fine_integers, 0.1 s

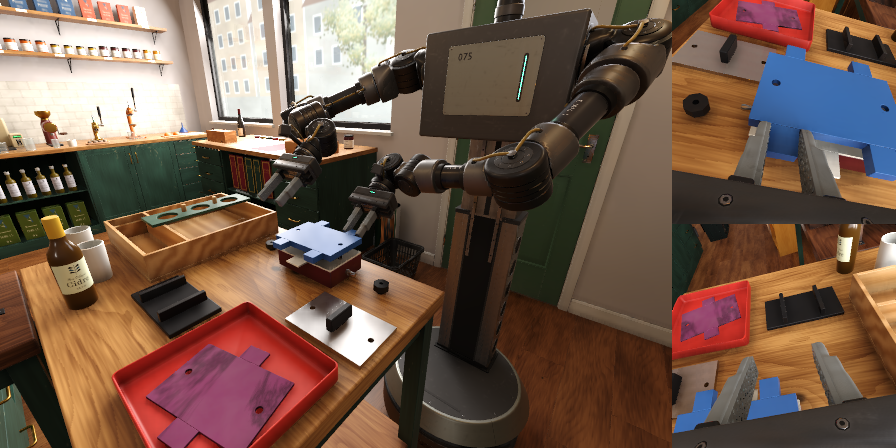R 615 -276 177, 84 2 -54, 3 -100 0, 54. L 487 -142 87, 84 3 -54, 3 -100 -1, 27. Camera 1011 280 382, -68 -62 -38, -67 74 -2
61535,-27581,17702,-27495,-383,-14968,5376,48657,-14185,8731,-27385,-402,-14974,2737

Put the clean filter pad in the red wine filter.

61525,-27556,17722,-27497,-387,-14972,5376,48671,-14205,8207,-27370,-422,-15054,27
